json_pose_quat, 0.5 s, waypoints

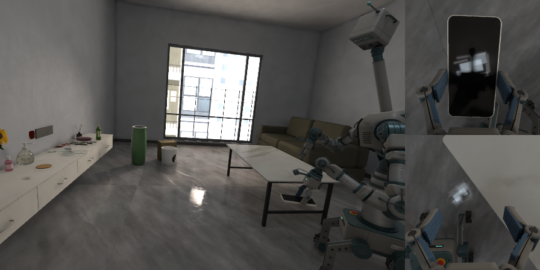R 456 -241 210, 32 -1 -95, 0 -100 1, 96. L 439 362 122, 33 11 -94, 30 -96 -1, 78. Base. Camera 491 1494 591, 43 -89 -17, -89 -44 8
{"right": {"position": [0.456, -0.241, 0.210], "rotation": [0.003, 0.987, -0.001, 0.160], "gripper": 0.096}, "left": {"position": [0.439, 0.362, 0.122], "rotation": [0.029, -0.973, -0.147, -0.173], "gripper": 0.078}, "base": [0.000, 0.000, 0.000]}

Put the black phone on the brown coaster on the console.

{"right": {"position": [0.455, -0.241, 0.211]}, "left": {"position": [0.439, 0.362, 0.123], "rotation": [0.029, -0.973, -0.147, -0.174], "gripper": 0.069}, "base": [0.142, 0.068, -0.006]}
